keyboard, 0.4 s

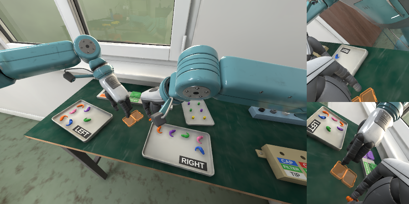R -4 284 235, 1 100 0, -63 1 78, 0, tips 16 37 124, 16 57 125, 7 44 66. L -117 301 274, 1 100 0, -81 1 59, 29, tips 15 -15 125, 15 -74 126, 7 -44 74. Base. Camera 357, 0 68 74, 100 0 0

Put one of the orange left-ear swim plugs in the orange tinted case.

R> a55 f5 w13 L> a88 r18 w4 q23 j1 x21 thumb 0 -13 0 index 0 8 0
